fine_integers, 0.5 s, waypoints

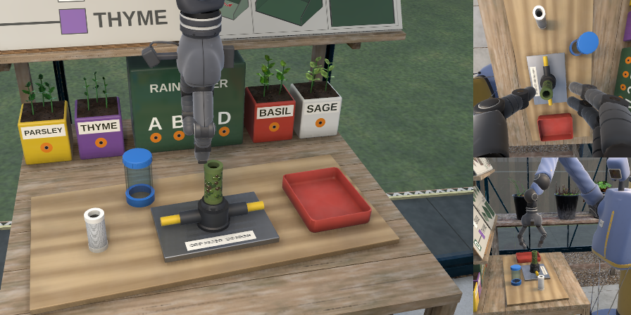R 678 122 193, 1 1 -100, 97 -26 1, 60, tips 0 -42 177, 15 41 178, -15 40 178. Camera -59 382 648, 77 -34 -54, -39 -92 3
67760,12186,19337,-24934,-19102,-233,5989,0,-4207,17680,1517,4055,17783,-1517,4008,17816

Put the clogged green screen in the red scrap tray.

65702,10569,19228,-24929,-19076,-63,6012,0,-4236,17684,1517,4085,17786,-1517,4084,17819
